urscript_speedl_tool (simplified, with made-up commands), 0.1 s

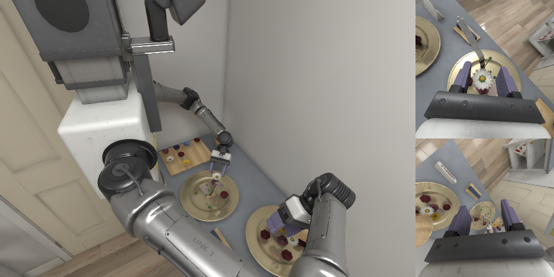R 206 566 265, -57 82 -11, -81 -58 -9, 60. L 44 775 634, -27 57 -77, -94 0 33, 51. Base. Camera 975, 0 66 75, 100 0 0

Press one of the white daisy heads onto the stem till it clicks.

right: speedl(in_tool([0.000, 0.000, 0.000, 0.00, 0.00, 0.00]), a=5)
right: rq_move(91)
left: speedl(in_tool([0.000, 0.000, 0.000, 0.00, 0.00, 0.00]), a=5)
left: rq_move(218)
set_base([0.000, 0.000, 0.00])
